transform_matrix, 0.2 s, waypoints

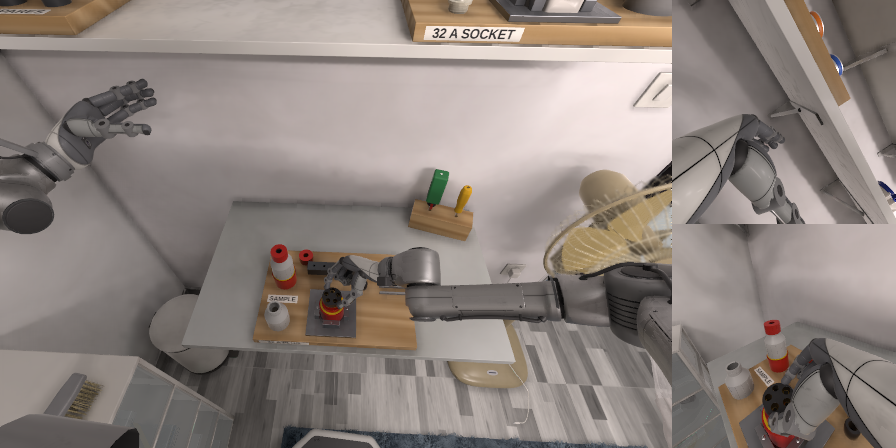R 482 54 125, -40 52 -76, 79 61 0, 28, tips 13 19 134, 16 78 135, 7 48 67, -11 46 60. L 584 396 541, 43 -90 10, -90 -43 -3, 104, tips 9 10 133, 25 -112 135, 7 -113 135, -11 -113 131. Camera 132 10 817, 64 7 -77, 11 -99 0
right matrix: -0.460 0.793 -0.400 0.482 0.602 0.609 0.516 0.054 0.652 -0.004 -0.758 0.125; gripper: 0.028; thumb: 0.013 0.019 0.134; index: 0.016 0.078 0.135; middle: 0.007 0.048 0.067; ring: -0.011 0.046 0.060
left matrix: -0.072 -0.901 0.429 0.584 0.076 -0.434 -0.898 0.396 0.994 -0.032 0.100 0.541; gripper: 0.104; thumb: 0.009 0.010 0.133; index: 0.025 -0.112 0.135; middle: 0.007 -0.113 0.135; ring: -0.011 -0.113 0.131

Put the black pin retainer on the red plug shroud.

right matrix: -0.460 0.793 -0.398 0.482 0.603 0.609 0.516 0.054 0.652 -0.002 -0.759 0.109; gripper: 0.033; thumb: 0.013 0.015 0.134; index: 0.016 0.081 0.135; middle: 0.007 0.048 0.068
left matrix: -0.073 -0.901 0.429 0.583 0.075 -0.433 -0.898 0.396 0.994 -0.033 0.099 0.541
